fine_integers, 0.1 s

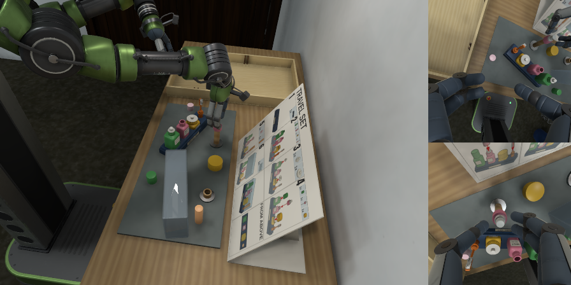R 609 124 118, -1 -5 -100, -26 -96 5, 34, tips 0 -26 145, 12 26 146, -12 26 146. L 421 285 204, 41 -11 -91, 21 -95 22, 42, tips 0 30 129, 12 -29 130, -12 -29 130. Base. Camera 653 -554 713, -5 69 -72, 99 13 5
60908,12396,11842,30628,-4025,-66,3443,0,-2590,14516,1152,2562,14640,-1151,2564,14641,42097,28540,20413,28861,3778,5947,4157,0,2991,12898,1152,-2873,13013,-1152,-2879,13036,0,0,0

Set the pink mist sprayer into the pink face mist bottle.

60942,12396,9785,30635,-4035,-41,3009,0,-2218,14460,1151,2294,14585,-1152,2296,14585,42074,28522,20425,28862,3779,5942,4133,0,2997,12891,1152,-2883,13004,-1151,-2888,13027,5,2,1
